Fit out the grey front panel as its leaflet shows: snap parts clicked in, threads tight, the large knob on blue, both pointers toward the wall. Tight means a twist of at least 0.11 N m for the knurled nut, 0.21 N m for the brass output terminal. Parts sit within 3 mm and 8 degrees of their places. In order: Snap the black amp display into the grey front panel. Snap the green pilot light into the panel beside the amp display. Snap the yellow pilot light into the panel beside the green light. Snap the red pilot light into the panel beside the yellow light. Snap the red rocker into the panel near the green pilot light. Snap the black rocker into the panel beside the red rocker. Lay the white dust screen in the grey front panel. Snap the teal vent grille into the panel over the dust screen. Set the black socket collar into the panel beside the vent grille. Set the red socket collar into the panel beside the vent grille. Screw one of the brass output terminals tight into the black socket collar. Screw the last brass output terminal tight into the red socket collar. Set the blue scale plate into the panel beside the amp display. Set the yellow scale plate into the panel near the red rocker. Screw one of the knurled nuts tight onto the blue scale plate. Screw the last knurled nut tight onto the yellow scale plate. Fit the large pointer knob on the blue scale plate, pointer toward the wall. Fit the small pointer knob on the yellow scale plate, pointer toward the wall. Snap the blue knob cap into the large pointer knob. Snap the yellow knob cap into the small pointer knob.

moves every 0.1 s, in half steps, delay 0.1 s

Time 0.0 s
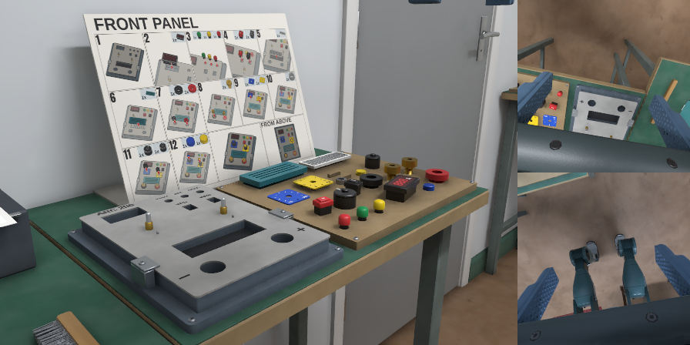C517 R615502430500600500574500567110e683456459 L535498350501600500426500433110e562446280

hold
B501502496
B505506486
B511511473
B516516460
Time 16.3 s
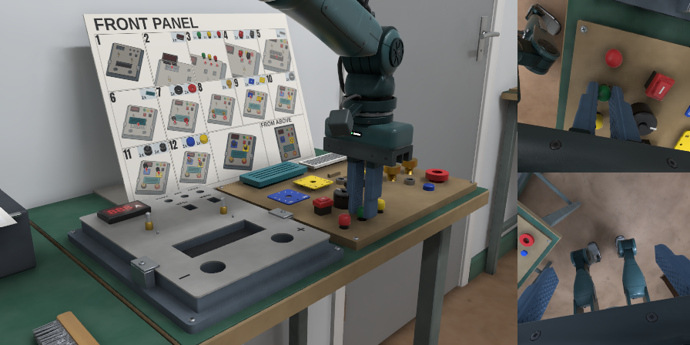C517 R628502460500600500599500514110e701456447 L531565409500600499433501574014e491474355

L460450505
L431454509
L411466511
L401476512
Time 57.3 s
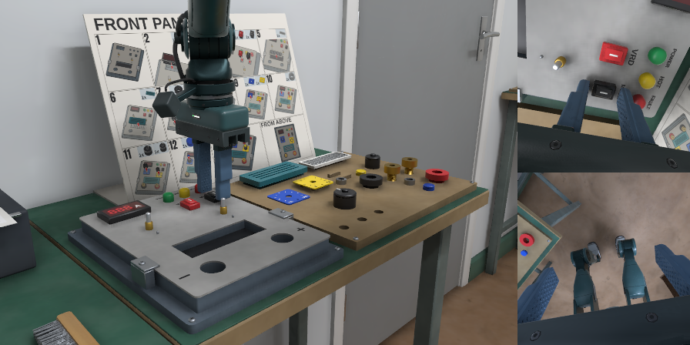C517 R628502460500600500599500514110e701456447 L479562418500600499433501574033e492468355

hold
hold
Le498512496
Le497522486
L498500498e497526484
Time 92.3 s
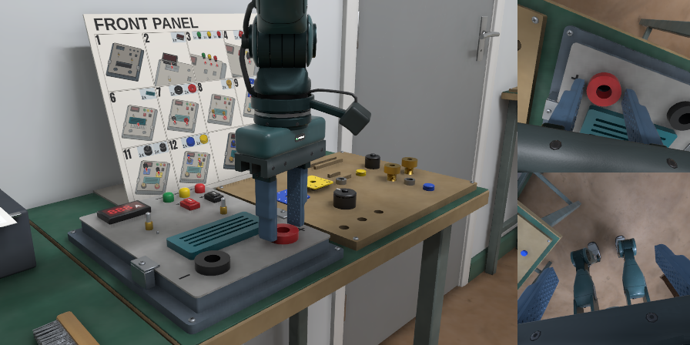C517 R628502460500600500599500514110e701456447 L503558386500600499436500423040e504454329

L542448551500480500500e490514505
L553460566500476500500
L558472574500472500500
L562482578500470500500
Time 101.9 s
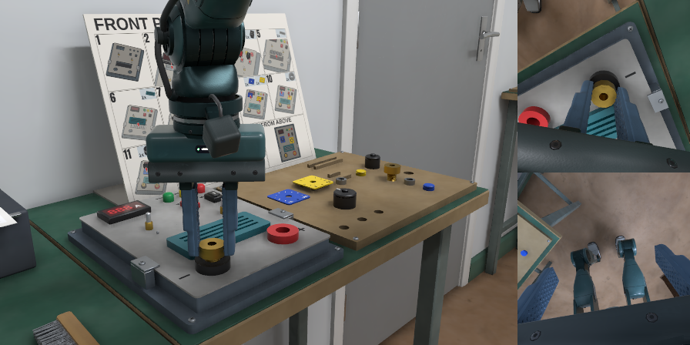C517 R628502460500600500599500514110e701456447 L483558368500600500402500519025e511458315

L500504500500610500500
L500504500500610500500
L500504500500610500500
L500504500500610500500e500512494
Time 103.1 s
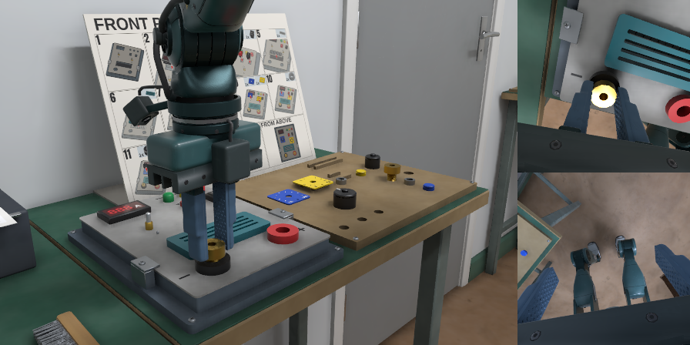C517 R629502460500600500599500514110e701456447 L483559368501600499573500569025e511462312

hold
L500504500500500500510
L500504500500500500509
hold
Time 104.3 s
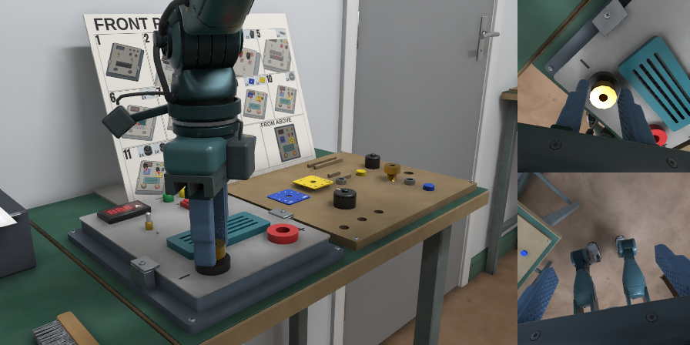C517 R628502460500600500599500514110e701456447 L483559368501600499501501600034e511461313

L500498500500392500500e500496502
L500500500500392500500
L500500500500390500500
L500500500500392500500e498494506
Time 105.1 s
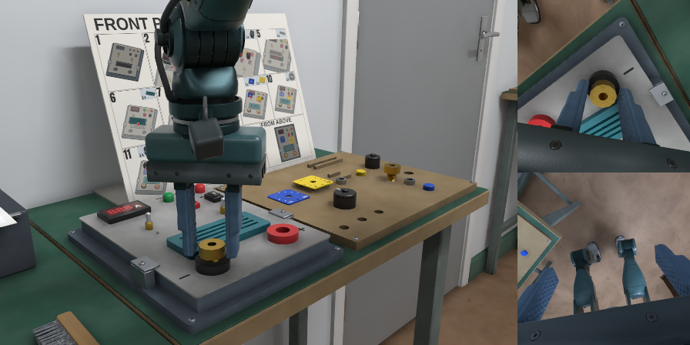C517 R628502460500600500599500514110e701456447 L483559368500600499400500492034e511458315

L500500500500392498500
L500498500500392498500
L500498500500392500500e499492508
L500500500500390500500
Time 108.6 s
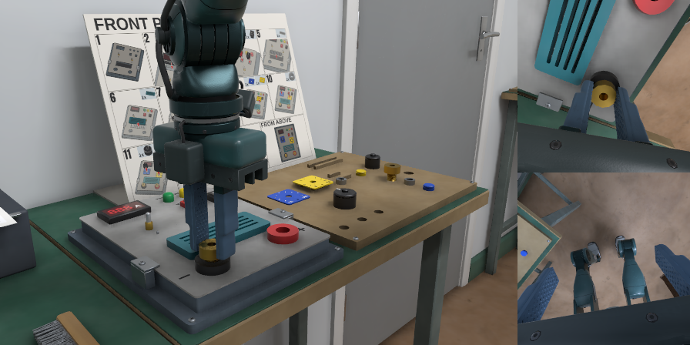C517 R628502460500600500599500514110e701456447 L483559368500600499566499425025e510452320

L498500498500610500500
L496500498500610500500
L496500500500610500500e501516486
L496500500500610500500
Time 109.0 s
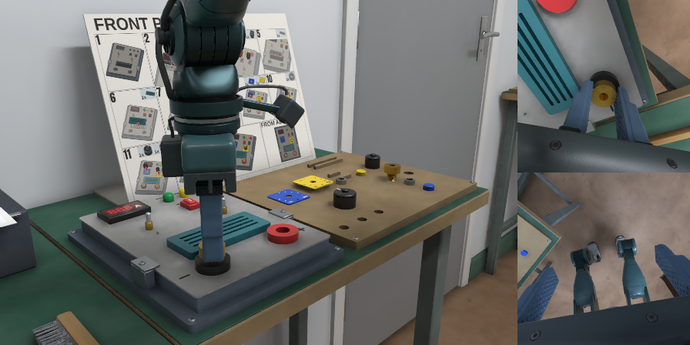C517 R629502460500600500599500514110e701456447 L483559368500600499489499401025e511455318

L496500500500610500500
L496500500500610500500
L496500500500610500500
L498500500500610502500
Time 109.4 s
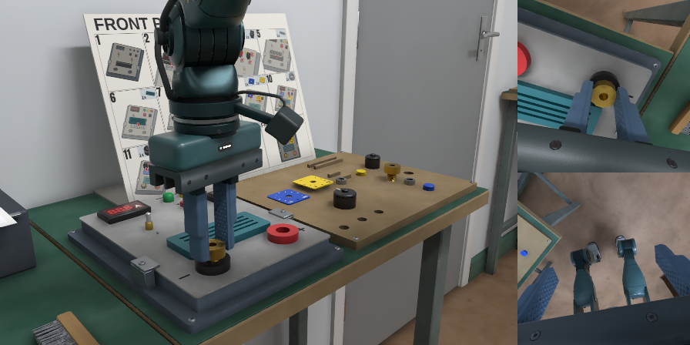C517 R628502460500600500599500514110e701456447 L483559368501600499420500441025e511457316

L498500500500610502500e501514492
L498500502500610500500
L498500502500610500500
L498500502500610500500
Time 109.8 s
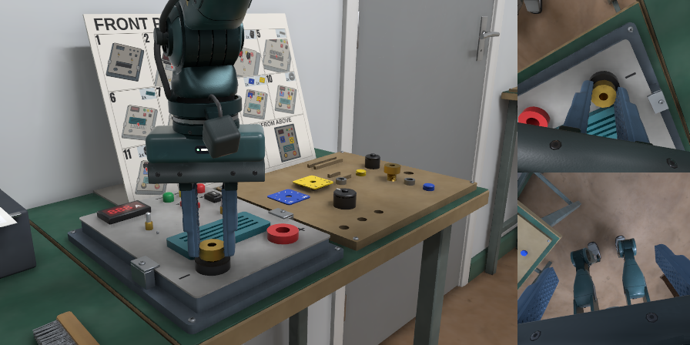C517 R628502460500600500599500514110e701456447 L483559368500600499402501519025e511459315

L498500502500610500500e501512492
L500500502500608500500
L500500502500610500500
L500500500502610500500
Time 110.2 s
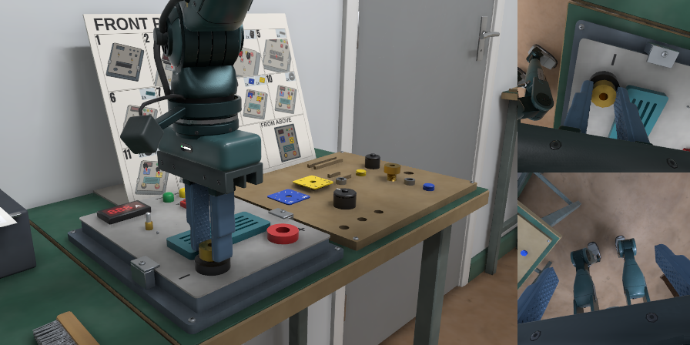C517 R628502460500600500599500514110e701456447 L483559368500600499448501586025e511460313

L500500500502608500500
L500500500500608500500e502510494
L500500500500610500500
L500500500500606500500
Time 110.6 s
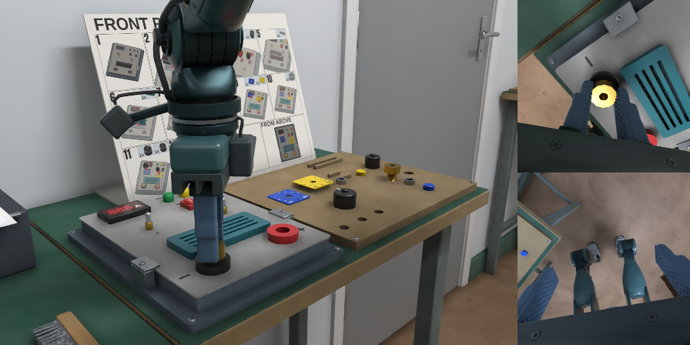C517 R628502460500600500599500514110e701456447 L483559368500600499528501596025e511462312

L500500500500592500500
L500500500500572500500
L500500498500542500500
hold
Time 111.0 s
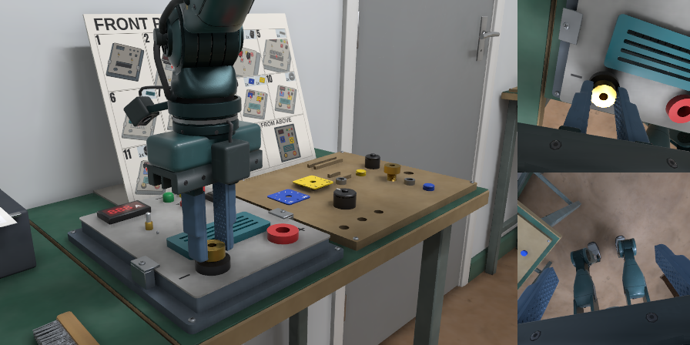C517 R628502460500600500599500514110e701456447 L483559368500600499573500568025e511462312

L500500498500502500500
hold
L500500498500500500510
L500500498500500500509
hold
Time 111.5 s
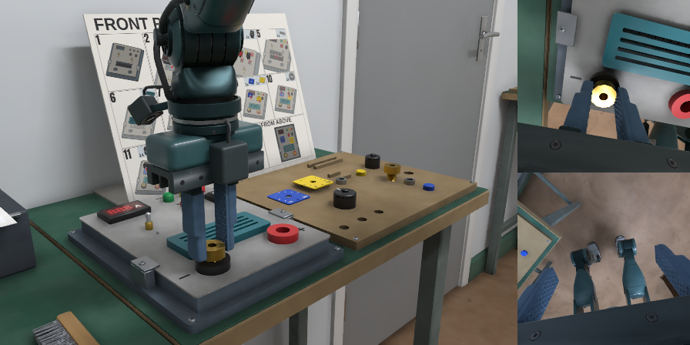C517 R628502460500600500599500514110e701456447 L483559368500600499574500567031e512462312

hold
L500500502500494500500
L500500502500470500500e500504498
L500500500500442500500
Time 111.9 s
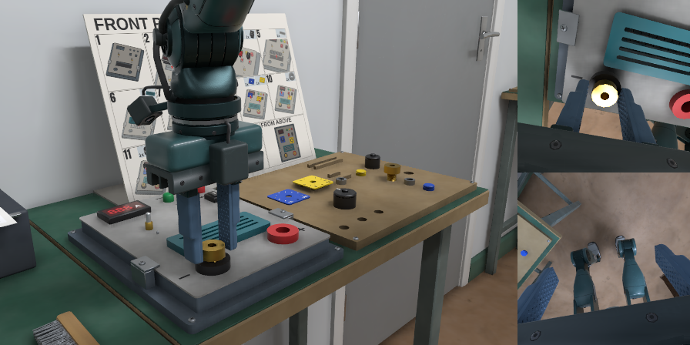C517 R628502460500600500599500514110e701456447 L483559368500600499571500570034e511463312

L500500500500418500500
L500500500500400500500
L500500500500392500500e500498500
L500500500500390500500
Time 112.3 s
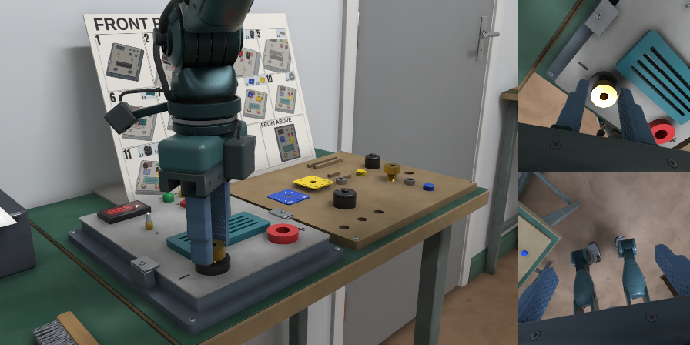C517 R628502460500600500599500514110e701456447 L483559368500600499513501599034e511462313

L500500500500392500500
L500500502500392500500
L500500500500392500500e500496502
L500500500500392500500
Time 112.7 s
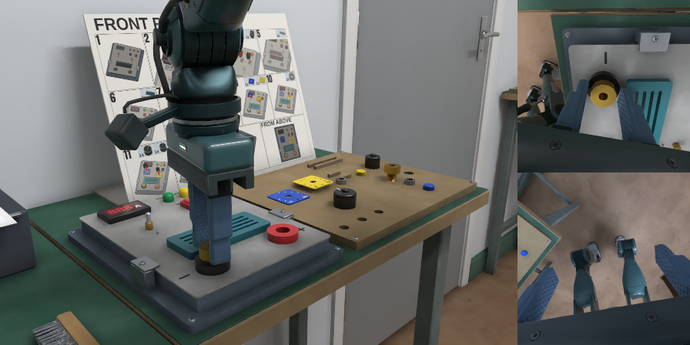C517 R628503460500600500599500514110e701456447 L483559368500600499436501577034e511460314

L500500500500390500500
L500500500500390500500
L500500500500392500500e498496504
L500500500500392500500
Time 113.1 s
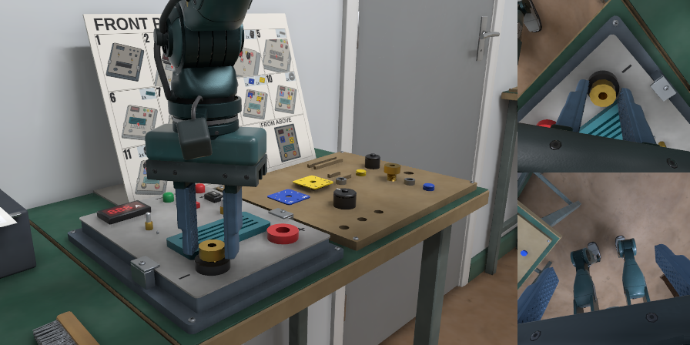C517 R628502460500600500599500514110e701456447 L483559368500600499400500504034e511458315

L500500500500392500500
L500500500500392500500
L500500500500390500500e498494506
L500500500500390500500
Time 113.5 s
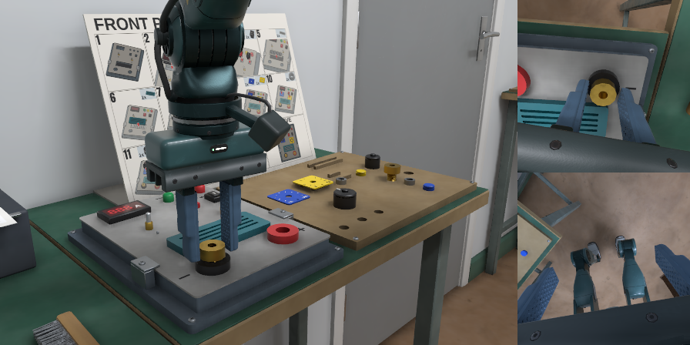C517 R628502460500600500599500514110e701456447 L483559368500600499430499429034e511456316

L500500500500392500500
L500500500500392500500
L500500500502392500500e500494506
L500500500502392500500
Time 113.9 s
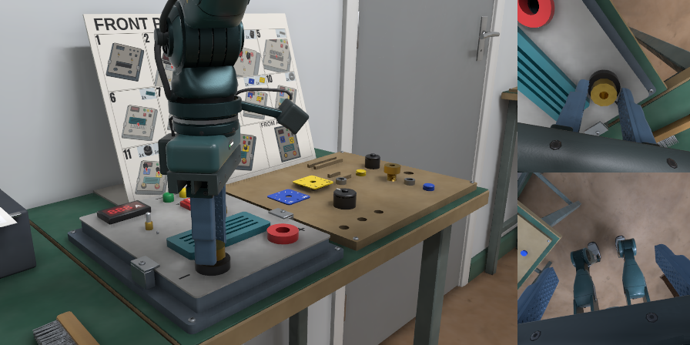C517 R628502460500600500599500514110e701456447 L483559368500600499504499400034e510454318

L500500500500390500500
L500500500500390500500
L500500500500390500500e499492508
L500498500500394500500
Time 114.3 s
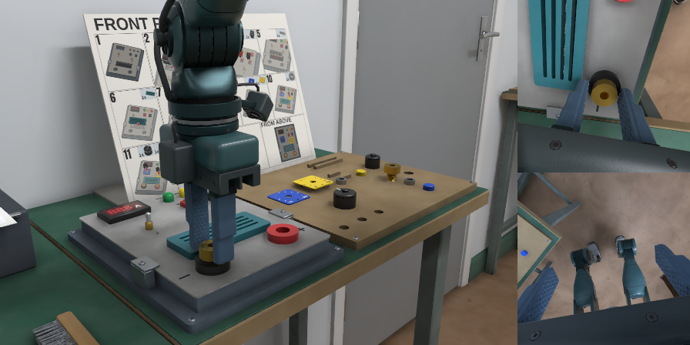C517 R628502460500600500599500514110e701456447 L483559368500600499577499436034e510452321

L500500500500408500500
L500500500500428500500
L500500500500460500500
hold
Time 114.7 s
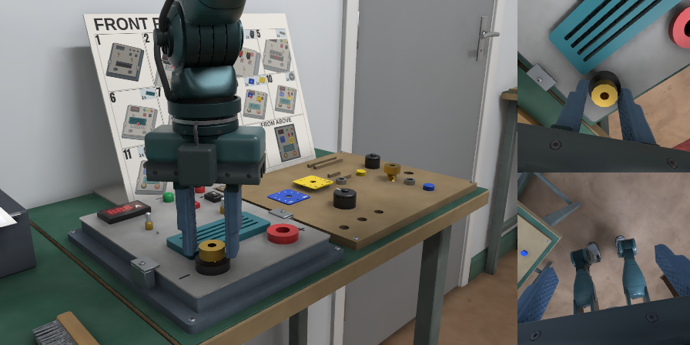C517 R628502460500600500599500514110e701456447 L483559368501600499600499493034e510450323

hold
L500500500500500500466
hold
hold
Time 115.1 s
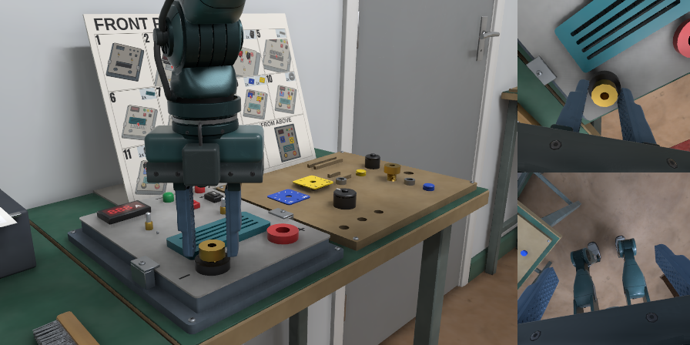C517 R628502460500600500599500514110e701456447 L483559368501600499600499496029e510450323

hold
hold
hold
L498500500500530502500
L498500500500562500500
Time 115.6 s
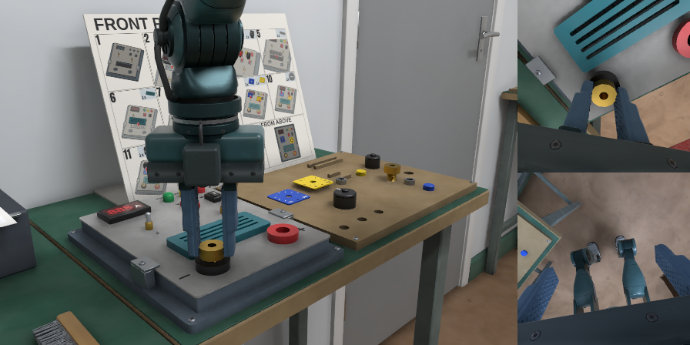C517 R628502460500600500599500514110e701456447 L483559368501600499600499493025e510450322

L498500500500584500500
L498500500500600502500
L498500500500608500500e503516482
L498500500500610500500
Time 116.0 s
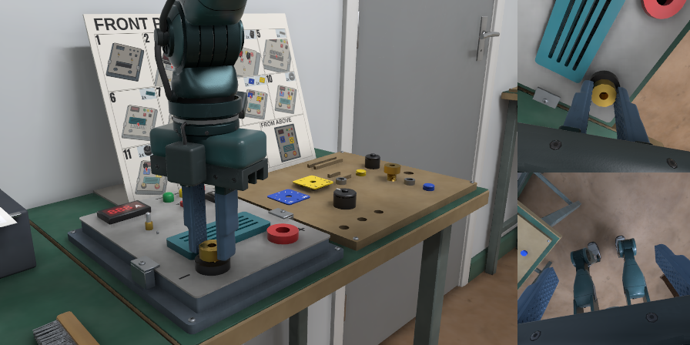C517 R628502460500600500599500514110e701456447 L483559368501600499573499432025e510453320

L498500500500608500500
L498500500500608500500
L498500500500610500500
L498500500500610500500
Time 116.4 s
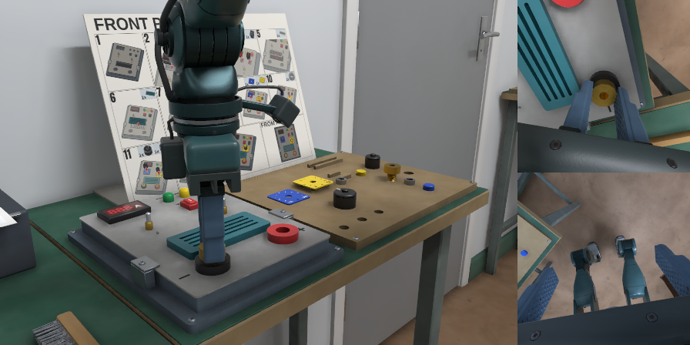C517 R628502460500600500599500514110e701456447 L483559368500600499499499400025e510455318

L498500500500608500500e503514486
L498500500500608500500
L498500500500608500500
L498500500500610500500
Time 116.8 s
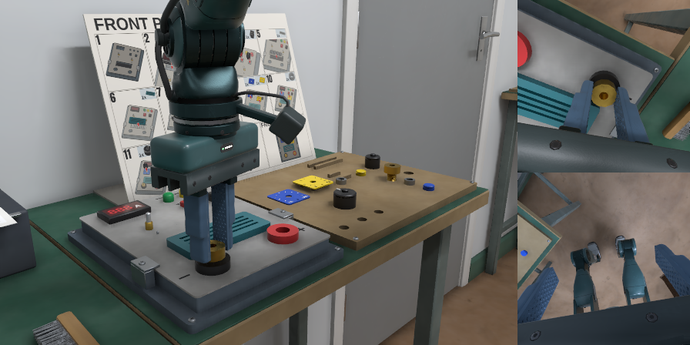C517 R628502460500600500599500514110e701456447 L483559368500600499426499433025e511457316

L498500500500610500500
L498500500500610500500
L498500500500610500500e501512492
L498500500500610500500
